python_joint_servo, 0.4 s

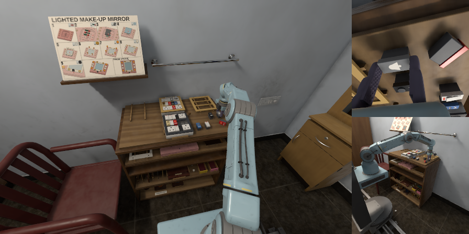R joints 26 64 8 46 -32 84 -135, 701 -279 834, 0 0 -100, -100 -1 0, 44. Torso joints 438. Base. Head -11 40. Camera 24 169 1436, 76 -14 -64, -19 -98 0
arm.servo_j([0.461, 1.109, 0.146, 0.803, -0.562, 1.466, -2.350])
arm.gripper.move(0.044)
torso.move(0.438)
base.move(0.000, 0.000, 0.000)
head.move(-0.186, 0.694)

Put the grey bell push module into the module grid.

arm.servo_j([0.413, 1.019, 0.145, 0.869, -0.565, 1.495, -2.308])
arm.gripper.move(0.035)
head.move(-0.189, 0.694)
